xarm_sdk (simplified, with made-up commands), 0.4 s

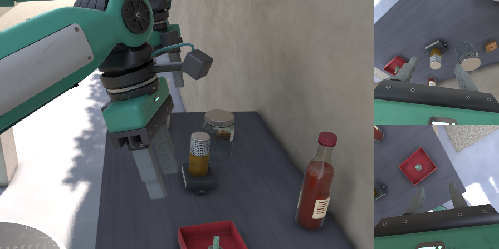R 480 -430 202, 28 -13 -95, -40 -92 1, 51. L 532 -106 201, 20 -15 -97, 70 71 3, 80. Base. Camera 414 -867 495, 19 88 -44, 98 -19 4
right.set_servo_cartesian([479.5, -430.4, 201.6, 179.2, -17.9, -23.2])
right.set_gripper_position(391)
left.set_servo_cartesian([531.6, -106.2, 200.5, 178.0, 14.7, 134.9])
left.set_gripper_position(616)
base.move(0.0, 0.0, 0.0)

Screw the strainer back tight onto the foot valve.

finish()
